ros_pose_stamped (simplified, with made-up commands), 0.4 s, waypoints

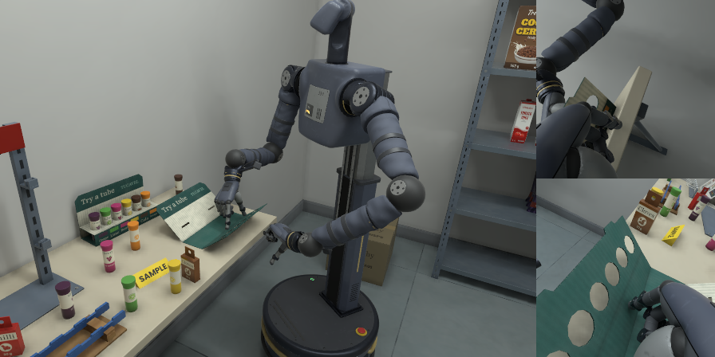R 429 13 828, -15 23 -96, 81 58 1, 70, tips 15 -12 123, 15 103 125, 7 43 74, -10 40 66, -21 39 60. L 354 140 776, 37 -52 -77, 25 85 -46, 72, tips 15 12 123, 16 -106 124, 6 -44 75, -10 -40 66, -21 -39 60. Base. Camera 888 1129 1502, -43 -82 -39, -89 45 4
right_pose: {position: {x: 0.4294, y: 0.0131, z: 0.8282}, orientation: {x: -0.453, y: -0.881, z: -0.066, w: 0.122}}
right_gripper: {position: 0.0697}
right_thumb: {thumb_x: 0.0150, thumb_y: -0.0119, thumb_z: 0.1230}
right_index: {index_x: 0.0152, index_y: 0.1026, index_z: 0.1247}
right_middle: {middle_x: 0.0065, middle_y: 0.0431, middle_z: 0.0743}
right_ring: {ring_x: -0.0097, ring_y: 0.0400, ring_z: 0.0660}
right_little: {little_x: -0.0213, little_y: 0.0393, little_z: 0.0599}
left_pose: {position: {x: 0.3545, y: 0.1404, z: 0.7761}, orientation: {x: 0.071, y: 0.938, z: -0.261, w: 0.215}}
left_gripper: {position: 0.0721}
left_thumb: {thumb_x: 0.0151, thumb_y: 0.0123, thumb_z: 0.1230}
left_index: {index_x: 0.0155, index_y: -0.1056, index_z: 0.1238}
left_middle: {middle_x: 0.0061, middle_y: -0.0439, middle_z: 0.0745}
left_ring: {ring_x: -0.0100, ring_y: -0.0398, ring_z: 0.0659}
left_little: {little_x: -0.0215, little_y: -0.0387, little_z: 0.0600}
base: {forward: 0.0000, left: 0.0000, turn_left: 0.000}

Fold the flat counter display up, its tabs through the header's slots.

right_pose: {position: {x: 0.4271, y: 0.0161, z: 0.8089}, orientation: {x: -0.453, y: -0.881, z: -0.067, w: 0.122}}
right_gripper: {position: 0.0704}
right_thumb: {thumb_x: 0.0150, thumb_y: -0.0116, thumb_z: 0.1234}
right_index: {index_x: 0.0152, index_y: 0.1062, index_z: 0.1230}
right_middle: {middle_x: 0.0066, middle_y: 0.0431, middle_z: 0.0742}
right_ring: {ring_x: -0.0098, ring_y: 0.0406, ring_z: 0.0659}
right_little: {little_x: -0.0212, little_y: 0.0393, little_z: 0.0598}
left_pose: {position: {x: 0.3565, y: 0.1373, z: 0.7885}, orientation: {x: 0.071, y: 0.941, z: -0.256, w: 0.208}}
left_thumb: {thumb_x: 0.0150, thumb_y: 0.0120, thumb_z: 0.1231}
left_index: {index_x: 0.0155, index_y: -0.1058, index_z: 0.1238}
left_middle: {middle_x: 0.0064, middle_y: -0.0437, middle_z: 0.0750}
left_ring: {ring_x: -0.0100, ring_y: -0.0399, ring_z: 0.0659}
left_little: {little_x: -0.0212, little_y: -0.0389, little_z: 0.0600}
